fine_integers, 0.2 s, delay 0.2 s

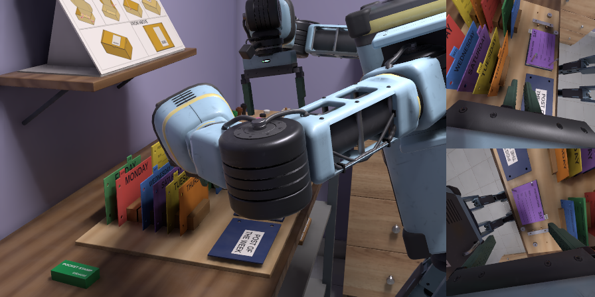R 330 -44 1081, -17 8 -98, 98 -7 -18, 110. L 406 178 980, -1 -60 -80, -100 0 1, 15. Base. Camera 73 1080 1357, 31 -90 -31, -95 -32 0
32997,-4421,108123,-21714,-20120,1082,10974,40580,17804,98034,18509,-18395,6112,1496,0,0,0

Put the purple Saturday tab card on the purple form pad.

33565,449,109010,-22157,-22056,153,10974,45866,23017,98836,17041,-17071,7817,1497,0,-4,0
